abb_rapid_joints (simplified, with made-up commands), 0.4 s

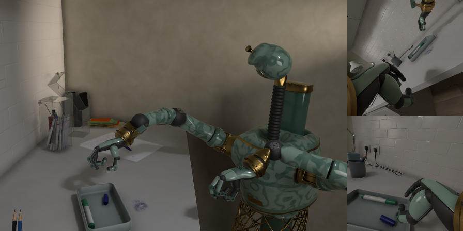R joints -52 142 -127 62 -80 -39 71, 605 -248 86, 45 43 -78, 80 -57 15, 12, tips 14 22 91, 14 57 92, 6 37 62. L joints 120 43 90 118 69 66 -117, 437 58 63, 32 -12 -94, -87 35 -34, 10, tips 14 -23 91, 15 -56 91, 5 -36 62. Torso joints 383. Camera 1073 482 502, -69 -67 -27, -70 71 5
T_ROB_R: MoveAbsJ [-52.1,142.2,-127.2,61.6,-80.0,-39.2,70.5], v10, fine, tool0;
T_ROB_R: g_MoveTo 12.4;
T_ROB_R: Set_thumb [14.2,21.9,90.6];
T_ROB_R: Set_index [14.4,56.8,92.1];
T_ROB_R: Set_middle [5.7,36.9,61.7];
T_ROB_L: MoveAbsJ [119.7,42.8,89.5,118.1,69.2,65.8,-116.7], v10, fine, tool0;
T_ROB_L: g_MoveTo 10.4;
T_ROB_L: Set_thumb [14.5,-23.1,90.5];
T_ROB_L: Set_index [14.5,-55.7,91.4];
T_ROB_L: Set_middle [5.4,-36.5,62.0];
Set_torso [382.5];

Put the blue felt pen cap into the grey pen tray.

T_ROB_R: MoveAbsJ [-46.0,139.6,-122.5,68.8,-90.3,-52.8,71.4], v150, fine, tool0;
T_ROB_R: g_MoveTo 12.6;
T_ROB_R: Set_thumb [13.9,21.4,90.5];
T_ROB_R: Set_index [14.4,56.9,92.0];
T_ROB_R: Set_middle [5.7,37.1,61.7];
T_ROB_L: MoveAbsJ [119.6,42.8,89.5,117.9,69.2,65.7,-116.8], v10, fine, tool0;
T_ROB_L: g_MoveTo 10.6;
T_ROB_L: Set_thumb [14.0,-23.0,90.8];
T_ROB_L: Set_index [14.5,-55.6,91.4];
T_ROB_L: Set_middle [5.4,-37.0,61.9];
